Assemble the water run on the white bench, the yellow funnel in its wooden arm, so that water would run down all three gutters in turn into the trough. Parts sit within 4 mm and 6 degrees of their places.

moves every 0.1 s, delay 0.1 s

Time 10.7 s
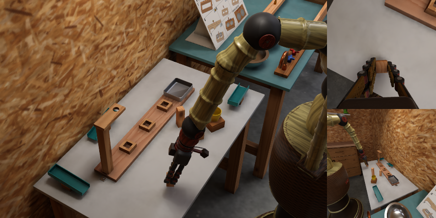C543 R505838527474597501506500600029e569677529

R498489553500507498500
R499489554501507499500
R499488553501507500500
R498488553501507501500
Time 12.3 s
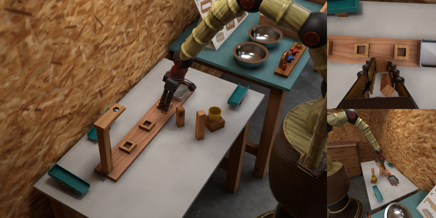C543 R501831622475596512547501588029e572680579

R499500547501506501500
R500504533501504500500
R501509517501503500500
R501506506
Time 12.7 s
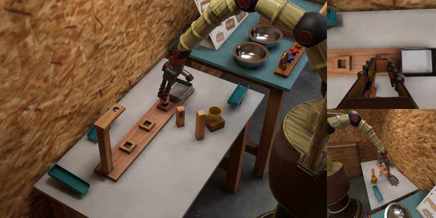C543 R500834635476596514552500586029e572685586

R501500501
hold
hold
R502503500
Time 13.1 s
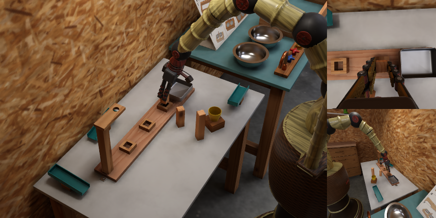C543 R500834635476596515552500585029e572686586

R502508499
R502509499500500501500
R501506500
R501505500
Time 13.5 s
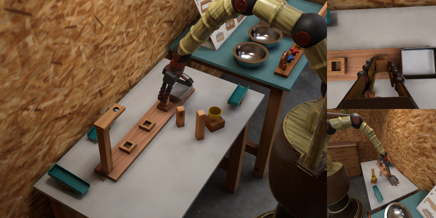C543 R500838635476596515552500585029e571688587

R501507499
R501509499
R501509500
R502505500
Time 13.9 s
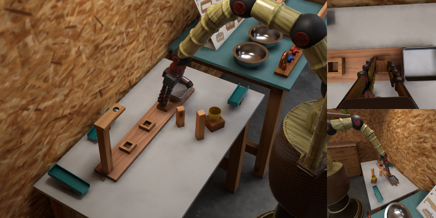C543 R500842635476596515552500585029e569692588

hold
hold
R502500500500500500513
hold
hold
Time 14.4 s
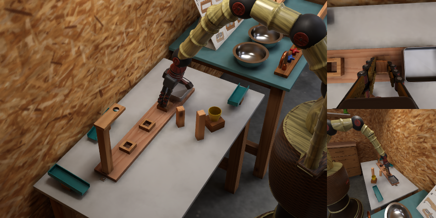C543 R500843635475596515552500585029e569692588

hold
hold
R501497500500500500500
R501497499
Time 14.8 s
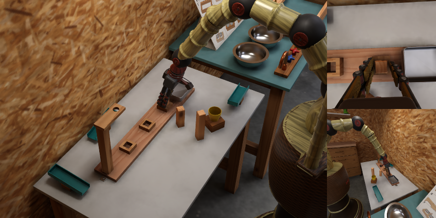C543 R500843635476596515552500585042e569692588

hold
hold
hold
R504488499500500500516
R507478497500501500500
